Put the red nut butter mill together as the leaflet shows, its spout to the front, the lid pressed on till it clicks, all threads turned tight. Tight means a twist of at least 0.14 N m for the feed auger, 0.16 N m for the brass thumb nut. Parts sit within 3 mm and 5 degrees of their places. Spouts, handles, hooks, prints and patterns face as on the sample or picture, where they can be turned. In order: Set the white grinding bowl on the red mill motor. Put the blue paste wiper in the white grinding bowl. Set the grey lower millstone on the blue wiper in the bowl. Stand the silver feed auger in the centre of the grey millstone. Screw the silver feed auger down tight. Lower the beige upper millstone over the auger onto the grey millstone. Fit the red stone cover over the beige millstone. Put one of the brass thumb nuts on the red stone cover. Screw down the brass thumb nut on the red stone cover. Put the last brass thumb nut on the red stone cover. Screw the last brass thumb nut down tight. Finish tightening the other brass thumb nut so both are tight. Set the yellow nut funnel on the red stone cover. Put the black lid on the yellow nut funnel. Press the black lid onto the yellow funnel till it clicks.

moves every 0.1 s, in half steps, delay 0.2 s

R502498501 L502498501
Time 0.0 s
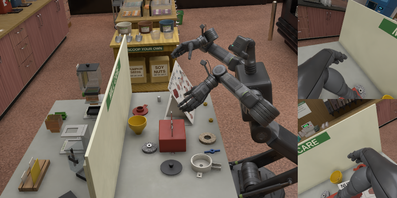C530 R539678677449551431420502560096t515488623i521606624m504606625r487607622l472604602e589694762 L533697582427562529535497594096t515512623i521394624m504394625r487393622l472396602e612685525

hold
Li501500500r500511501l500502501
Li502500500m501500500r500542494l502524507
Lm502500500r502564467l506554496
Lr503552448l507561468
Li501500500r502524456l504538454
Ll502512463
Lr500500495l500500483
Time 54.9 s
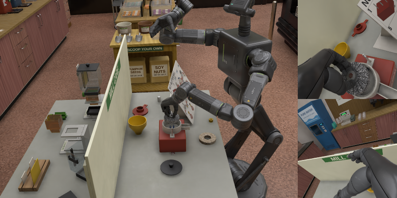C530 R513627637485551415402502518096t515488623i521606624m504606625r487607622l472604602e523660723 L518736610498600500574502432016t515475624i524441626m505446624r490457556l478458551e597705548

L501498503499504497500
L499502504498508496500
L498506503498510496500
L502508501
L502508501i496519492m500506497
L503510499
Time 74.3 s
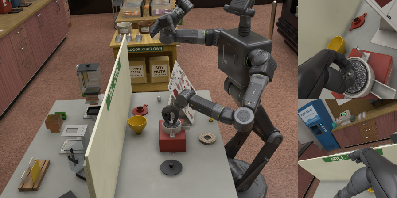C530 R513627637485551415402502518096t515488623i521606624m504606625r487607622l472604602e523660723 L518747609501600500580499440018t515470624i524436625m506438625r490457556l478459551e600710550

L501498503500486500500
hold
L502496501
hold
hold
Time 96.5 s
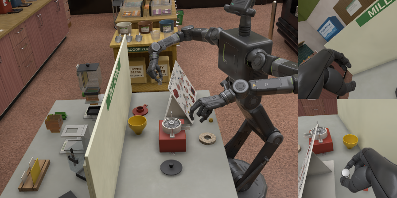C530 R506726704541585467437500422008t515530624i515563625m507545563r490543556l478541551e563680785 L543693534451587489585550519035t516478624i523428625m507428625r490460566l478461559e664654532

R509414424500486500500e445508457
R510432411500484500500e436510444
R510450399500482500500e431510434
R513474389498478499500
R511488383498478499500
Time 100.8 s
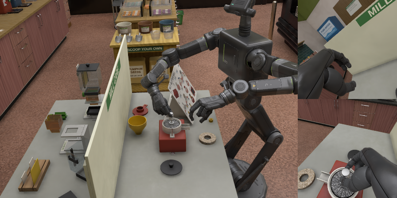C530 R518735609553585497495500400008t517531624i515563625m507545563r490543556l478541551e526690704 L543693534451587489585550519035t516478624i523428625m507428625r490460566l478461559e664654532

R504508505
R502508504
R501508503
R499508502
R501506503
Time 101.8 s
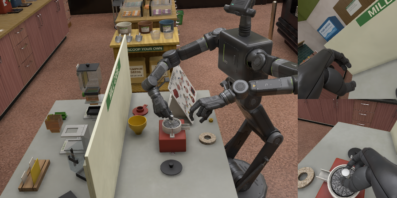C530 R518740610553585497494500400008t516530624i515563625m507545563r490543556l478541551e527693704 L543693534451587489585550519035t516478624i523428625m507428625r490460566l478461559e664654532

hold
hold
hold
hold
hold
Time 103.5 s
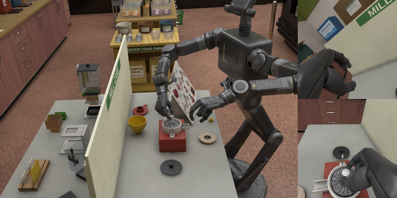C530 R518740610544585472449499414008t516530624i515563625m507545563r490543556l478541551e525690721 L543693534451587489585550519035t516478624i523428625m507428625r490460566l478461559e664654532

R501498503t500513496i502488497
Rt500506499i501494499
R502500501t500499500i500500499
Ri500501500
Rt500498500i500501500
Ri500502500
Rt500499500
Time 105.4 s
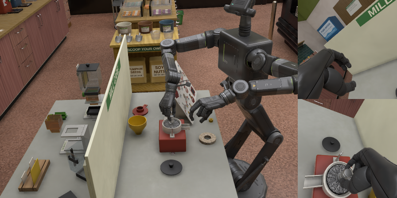C530 R519740609509599495446500416014t515527624i515568625m506544571r490541565l479539558e523678712 L543693533451587489585550519035t516478624i523428625m507428625r490460566l478461559e664654532

R537498495m500500502r500500501
R532498516m500500502
R509498530500500500500
R478498526e496488524
R457498522
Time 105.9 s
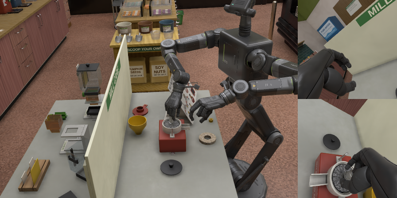C530 R525740610500600500446500416014t515526624i515567625m506544574r490540566l478539559e523677708 L543693534451587489585550519035t516478624i523428625m507428625r490460566l478461559e664654532

R448498528
R442500515
R453500481i499493499
R481498459
R520498465i500499500
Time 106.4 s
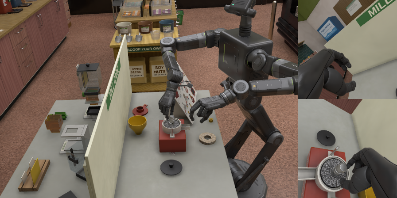C530 R515740613500600500446500416014t515526624i515568625m506544574r490540566l478539559e523675712 L543693534451587489585550519035t516478624i523428625m507428625r490460566l478461559e664654532

R544498476
R553496477i500501500
R555496493t509503501e502498487
R550498525t510508500
R519498544t503504500
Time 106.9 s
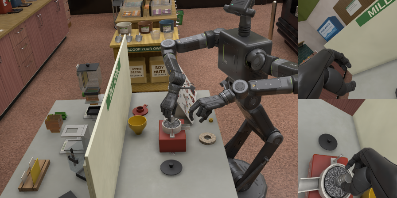C530 R522740606500600500446501416018t513523624i515568625m506544574r490540566l478539559e523676704 L543693534451587489585550519035t516478624i523428625m507428625r490460566l478461559e664654532

R482500538t500501500
R457498529t498500500
R450500529i499499500
R445500515
R455500478i500492499
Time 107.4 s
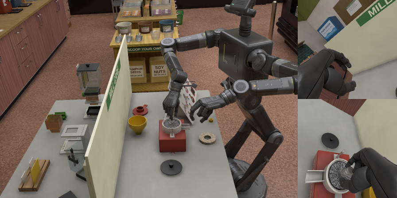C530 R520739612500600500447500415018t516527624i516575626m506544574r490540566l478539559e523676710 L543693533451587489585550519035t516478624i523428625m507428625r490460566l478461559e664654532

R482496457i500497500e503496452
R520498465i500499500e503498462
R544496476i500501500e503498473
R553498477t504501500
R555498493t509504500
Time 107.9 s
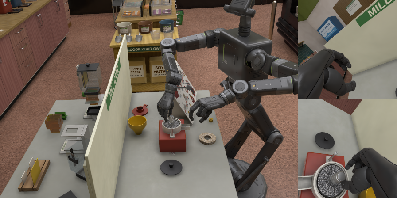C530 R516740607500600501446501416018t507523624i515567625m506544574r490540566l478539559e523675705 L542693534451587489585550519035t516478624i523428625m507428625r490460566l478461559e664654532

R550498525t511509499
R521498545t504504499
R482498538t500501500
R455498528t498499500
R450498529
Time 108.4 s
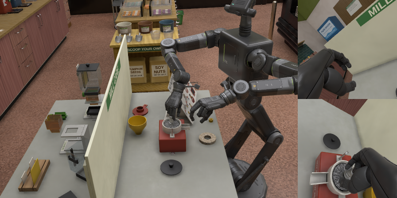C530 R524740611500600500446500416014t517527624i515568625m506544574r490540566l478539559e523676708 L543693533451587489585550519035t516478624i523428625m507428625r490460566l478461559e664654532

R445500515t499499500e498488506
R455500478i499492499
R481498459i500497500
R520496465i500499500
R544498476
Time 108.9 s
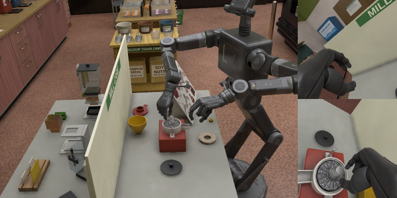C530 R513740610501600500446500416015t515526624i515568625m506544574r490540566l478539559e523674710 L542693534451587489585550519035t516478624i523428625m507428625r490460566l478461559e664654532

R551496476
R555496493t509505500
R549498527t509509500
R521500545t503504500e495496537
R482498538t500501500e495488533
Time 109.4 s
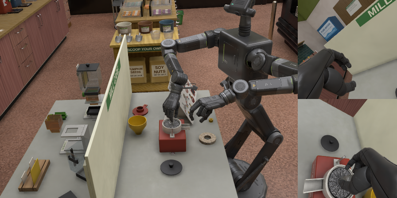C530 R523740606500600500446500416016t515524624i515567625m506544574r490540566l478539559e523675703 L543693534451587489585550519035t516478624i523428625m507428625r490460566l478461559e664654532

R456498527t498499500
R450498529
R444500516
R454500479i499493499
R480498458
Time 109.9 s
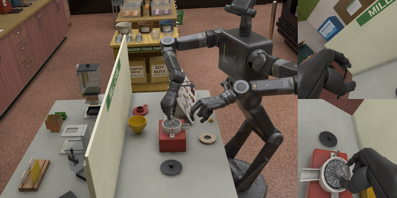C530 R518740613500600500446500416017t515526624i515572626m506544574r490540566l478539559e522674711 L543693533451587489585550519035t516478624i523428625m507428625r490460566l478461559e664654532

R518496464i500499500
R546496477
R553496477
R555496493t509504500e502498487
R547498526t510509500
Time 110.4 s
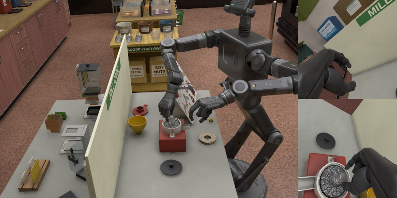C530 R517740607500600501446501416020t507520624i515567625m506544574r490540566l478539559e523675705 L542693534451587489585550519035t516478624i523428625m507428625r490460566l478461559e664654532

R520500546t503504500
R482498538t500501500
R458498528t498499500
R448498528i499500500
R442500515
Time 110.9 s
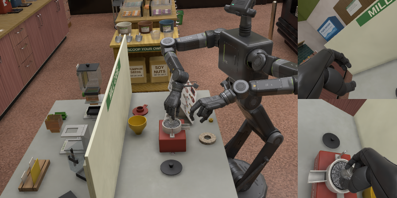C530 R523740611501600500447500415014t516527624i516568626m506544574r490540566l478539559e523675709 L543693534451587489585550519035t516478624i523428625m507428625r490460566l478461559e664654532

R454500479i499492499
R481498459i500497500e503496454
R520496465i500499500e503498462
R544496476e503498473
R552496474
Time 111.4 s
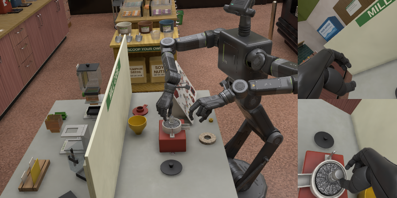C530 R513740609501600500446501416015t514525624i515567626m506544574r490540566l478539559e523674707 L542693534451587489585550519035t516478624i523428625m507428625r490460566l478461559e664654532

R555496493t509505500
R550498525t510509500
R520500546t503504500
R482498538t500501500
R457498529t498499500
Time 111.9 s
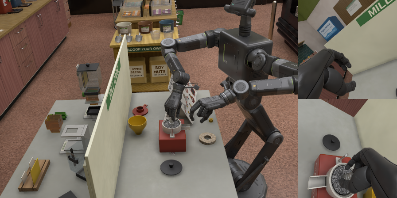C530 R525740609500600500446500416014t516526625i515567626m506544574r490540566l478539559e523675705 L543693533451587489585550519035t516478624i523428625m507428625r490460566l478461559e664654532

R448498528
R443498525t499499500i498501500e498488518
R445500512e499490497
R452500507e500492486
R486500496i499497499
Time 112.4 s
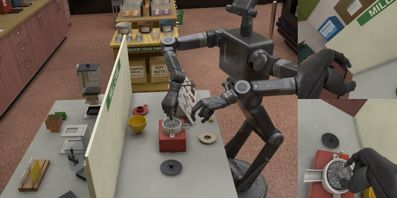C530 R519739612500600500448500415017t515526625i517572627m506544574r490540566l478539559e522674711 L544693533451587489584550519035t516478624i523428625m507428625r490460566l478461559e664654532

hold
hold
hold
hold
hold
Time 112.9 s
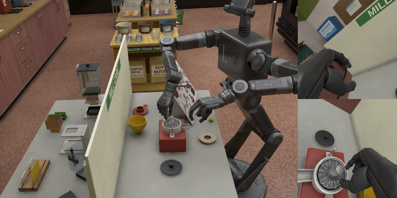C530 R514740612500600500446500416015t515526625i515567625m506544574r490540566l478539559e522673710 L543693534451587489585550519035t516478624i523428625m507428625r490460566l478461559e664654532

R498500506
R498500506
hold
hold
R506500499
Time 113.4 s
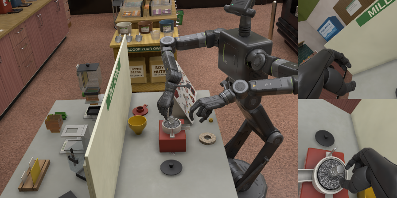C530 R514740613500600500446500416015t515526625i515567625m506544574r490540566l478539559e522673711 L542693534451587489585550519035t516478624i523428625m507428625r490460566l478461559e664654532

R518500490
R530502484
R526500486
hold
hold
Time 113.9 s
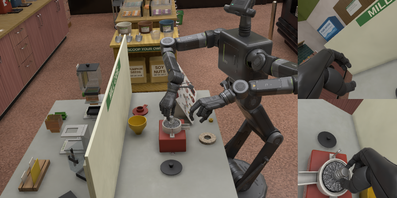C530 R518741610500600500446500416015t515526625i515567625m506544574r490540566l478539559e523674708 L543693534451587489585550519035t516478624i523428625m507428625r490460566l478461559e664654532

hold
R501498503t500503500i500498500
Rt500506500i500496500
Ri500496500
Rt500503500i500495500
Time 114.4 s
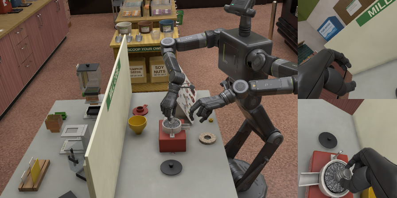C530 R519741610500600500446500416013t515527625i515566625m506544574r490540566l478539559e523674708 L543693534451587489585550519035t516478624i523428625m507428625r490460566l478461559e664654532

Rt501507498i501495499
Rt502521493i503482493m500500497r500500498l501501498
Rt504533486i506470486r500500497
Rt504536483i506467483m500500497l501501497
R501496503500502500500m500500497r500500497
R502496501500516500500m500500497r500500497l500500498
R502496501500530500500m500500497l500500498
R502496501499538502500m500500497r500500497l500500498
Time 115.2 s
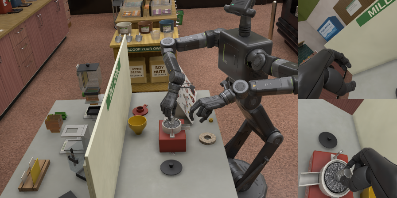C530 R519741610501600500445501417007t515532624i516563625m506544570r490541562l479540556e523675707 L543693534451587489585550519035t516478624i523428625m507428625r490460566l478461559e664654532

R502496501499540502500
R501496503500540500500t507535484i505467484m500500497r500501497l500501498e504500472
R499496502500538500500
R498496503500538500500t511534484m500500497r500501498l500501498
R499496504500540500500
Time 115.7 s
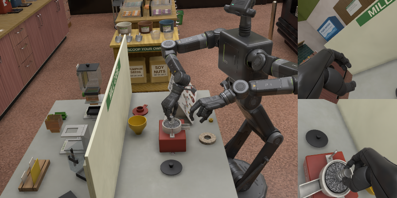C530 R519741610501600500423500437006t510532624i517562625m506544566r490541559l479540553e524677703 L543693533451587489585550519035t516478624i523428625m507428625r490460566l478461559e664654532

R499496504502540501500t514535484m500501498r499501498l500501499
R498496506502540501500
R500496507502532501500t518535483i504469484r500501499
R500496507500522500500
R500496507500516500500t521535483r500501500
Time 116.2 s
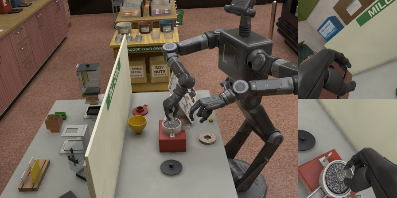C530 R519741609500600499405500469005t505533623i518561625m506545563r490542556l478542551e526679694 L543693533451587489585550519035t516478624i523428625m507428625r490460566l478461559e664654532

R500496507503514499500
R500496507503514499500
R501498503500498500500t522535483i503469484
hold
Rt524536482
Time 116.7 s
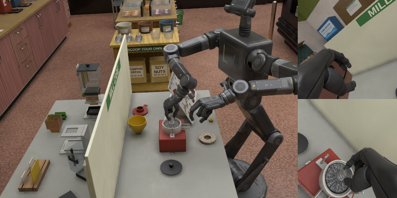C530 R519741609500600500402500480005t506533623i519561625m506545563r490543556l478542551e526680692 L543693534451587489585550519035t516478624i523428625m507428625r490460566l478461559e664654532

hold
R502498504500502500500
Rt516529489i502475489
Rt507510498i500492497
Rt500499500i500501500
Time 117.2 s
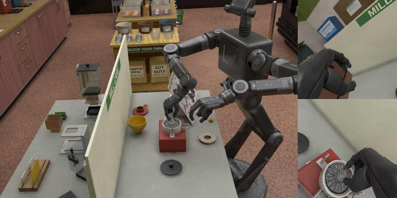C530 R519741609500600499403500476006t506532623i518561625m506545563r490543556l478542551e526680693 L543693534451587489585550519035t516478624i523428625m507428625r490460566l478461559e664654532

Rt501499500i500501500
Rt501498500i500502500
Rt502498500i500502500
Rt503493500i500505500m500499502r500499501l500499501
R502498501t505492500i498509500m500499505r500498504l500500503
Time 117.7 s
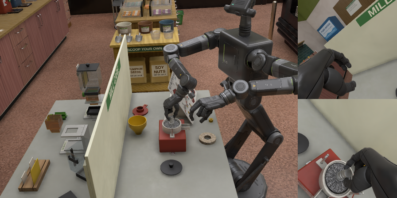C530 R519741609500600499403500477010t505530623i518564625m506545563r490543556l478542551e526680693 L543693534451587489585550519035t516478624i523428625m507428625r490460566l478461559e664654532

Rt506494501i497508500m500498507r500499503l500499504
Rt506498501i498503500m500499507r500499507l501497504
Ri498499500m500500506r500499505l501498505
Ri499498500r500499505l501499503
Rt501501500m500500503
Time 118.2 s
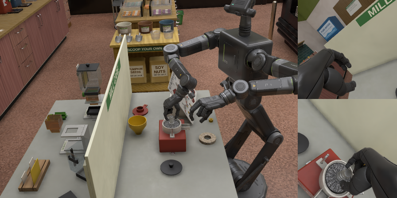C530 R519741609500600499403500477020t514522624i516572625m506543572r490541563l478539557e526680693 L543693534451587489585550519035t516478624i523428625m507428625r490460566l478461559e664654532

Rr500500502l500500502
hold
Rt501500500
hold
hold
R502498501
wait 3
R501492503t500498500i500502500
R501484503
R501468503t500498500
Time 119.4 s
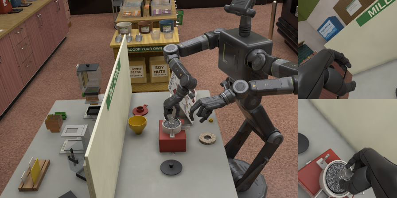C530 R519741609500600499403500477019t515523624i515571625m507543574r490540566l478539560e526680693 L543693534451587489585550519035t516478624i523428625m507428625r490460566l478461559e664654532

R501458503
R501458503
R503466502
hold
R501490503
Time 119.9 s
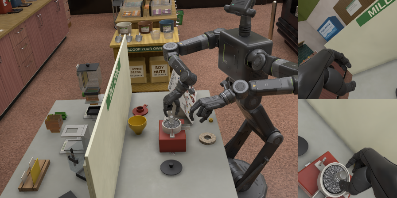C530 R519733609500600499403500477022t515521624i515573625m507543574r490540566l478539560e526676693 L543693534451587489585550519035t516478624i523428625m507428625r490460566l478461559e664654532

hold
hold
hold
Lt499502500i500496500m500499500
Lt499515502i501481500m500490501r500501505l501501501
Lt499534498i500465495m499471498r499491529l501502514
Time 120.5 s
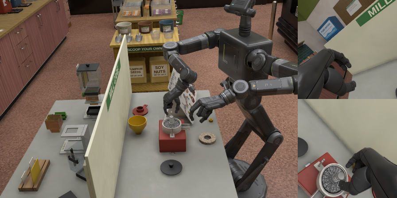C530 R519731609500600499403500477022t515521624i515573625m507543574r490540566l478539560e525675693 L543693534451587489585550519035t516478624i523428625m507428625r490460566l478461559e664654532

Lt500547488i498451485m498455490r496455548l497480540
Lt499542482i497464486m498458486r496421537l492438540
Lt498526484i498476486m498469484r499419509l489416510
Lt500511490i499491493m499485491l494437488
Lt501504495m499493495l499472483
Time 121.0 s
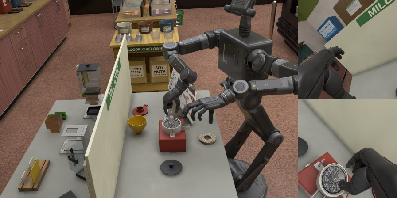C530 R519731609500600499403500477022t515521624i515573625m507543574r490540566l478539560e525676693 L543693534451587489585550519096t514530613i522377612m505380615r487403617l473424606e664654532

Lt502502498r500494496l501492492
R500494507499500502500 L503500507498502499500t501494506i500507506m500506505r500507506l502506506
R498488513498500503500e496488509 L505508515495506497500t500488510i500512510m500512510r500512510l502510509
R494474527495498508500e492478523 L509520527490514493500i500512510m500512510r500512510l501505505
R490458541491498513500 L515534543485524490500t500491506i500506504r500506504l500503502
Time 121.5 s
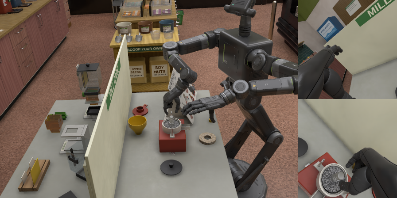C530 R519731609499600499403499477022t515521624i515573625m507543574r490540566l478539560e525675693 L543694534452587489585550518096t515533609i521374610m504373611r487373608l471382592e664654532

R486440558488498518500 L520548561477532488500t500494503i500506503m500505503r500504503
R484426573485500523500 L526562574470540488500t500497502i500502501m500501500
R480418582484500525500 L529572583467544488500t500503498i500505503m500502501r500502501
R478416586483500527500e496462598 L532578587467546488500t500507496i500501501
R478416586483500527500e505464599 L532578587470544490500t500501500
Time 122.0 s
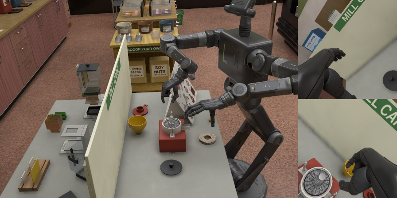C530 R515717622484598489404482477022t515521624i515573625m507543574r490540566l478539560e522669707 L548706547456589484590542486096t515521618i521385618m504384619r488384617l472391599e663653532

R478420586485500526500e512464603 L533580586474546493500t500494503i500501500
R476430589489500524500 L534578584480546494500t500487505i500506502m500503500
R472444594494498520500 L534578584484546495500t500499500i500499500m500500501
R471458600499498516500 L534578584488544492500t500499500i500499500m500500501
R466476607506496513500e552492618 L532578583492542490500t500493502i500503501m500502501
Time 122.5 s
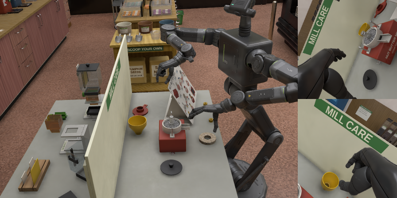C530 R508697644463590476411458480022t515521624i515573625m507543574r490540566l478539560e524661733 L556727569455587481577528443096t515517619i521390621m504386620r488385617l472391599e660660530

R465488613510496511500e565496623 L529576581496542483500t500501500i500499500m500500499
R464496615513496509500e575500616 L527574580498542477500i500498499m500499500
R463498616515496507500 L525572578501544469500
R463500616511496505500 L525572578503544462500
R464498615508496503500 L521568574503542459500
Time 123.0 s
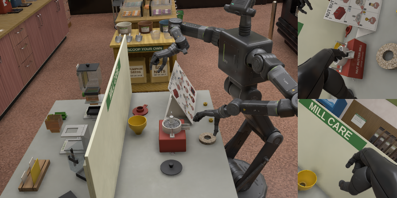C530 R498693674454587482417451473022t515521624i515573625m507543574r490540566l478539560e543660769 L564749591465594494552514415096t515519619i521387620m504385621r488385617l472391599e654688531

R460500617503496502500 L518568571500540460500
R461498615500496500500 L515562558498534466500
R461500615498496499500 L514554545497526472500
R467498602497496501500 L510540528498516482500
R472498587497496501500 L505526515498508492500
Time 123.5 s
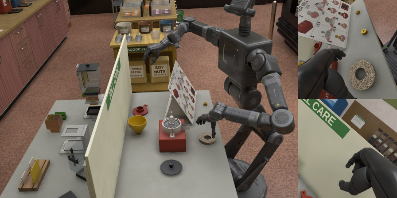C530 R489693701453587483419450469022t515521624i515573625m507543574r490540566l478539560e564665787 L570764607494600501526503404096t515520619i521386619m504385621r488385617l472391599e640707537

R479498565 L502514504499504497500
R484498542500498500500
R491498521 L499500497
R496498507
hold
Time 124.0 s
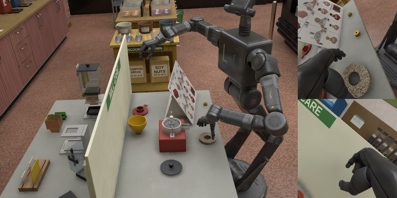C530 R484693719454586481420450467022t515521624i515573625m507543574r490540566l478539560e579668793 L571770610500600500520500402096t515520619i521386619m504385621r488385617l472391599e634713541

hold
hold
hold
R499500494 L498500496
R500500493
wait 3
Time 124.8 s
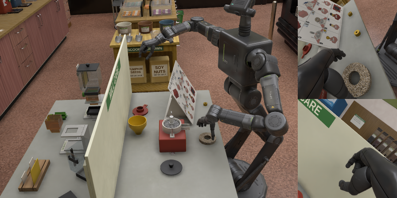C530 R483693719454586481420450467022t515521624i515573625m507543574r490540566l478539560e579668793 L571770610500600500520500402096t515520619i521386619m504385621r488385617l472391599e634713541

L498506499
L499514497
L499526497
L498534496
L499536497
L499532497
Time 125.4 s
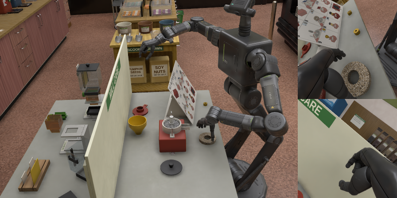C530 R483693719454587481420450467022t515521624i515573625m507543574r490540566l478539560e579668793 L570772610500600500520500402096t515520619i521386619m504385621r488385617l472391599e634714541

L498522499500498500500
L499514497
L501506498
hold
hold
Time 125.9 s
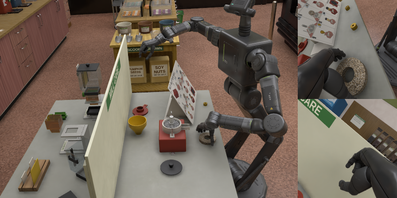C530 R483693719454587481420450467022t515521624i515573625m507543574r490540566l478539560e579668793 L570780609500600500521500402096t515520619i521386619m504385621r488385617l472391599e635716543

Lt500497502i500502502m500504502r500502502l500507504
Lt500495503i500504503m500506503r500505503l500508505
Li500505503m500506503r500505503
Lt500495503i500508504m500506503r500506503l499504502
Lt500496502i500507503m500505502r500505502l499505503
Lt500495502m500505501r500505502l500505502
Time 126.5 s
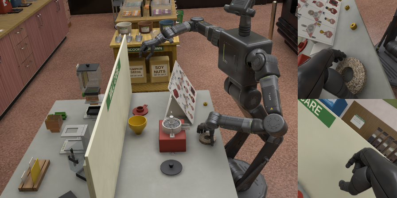C530 R483693719454587481420450467022t515521624i515573625m507543574r490540566l478539560e579668793 L570780609500600500521500402096t515516621i521390622m504390624r488389619l473400605e635716543

Lt500494502i500504501m500505500r500504501l500505502
Lt500495502i500504501m500505500r500505500l500502501
Lt501500500i500501500m500505500r500505500l500506502
Lt500501500m500505500r500505500l500507501
Lm500506500r500505500
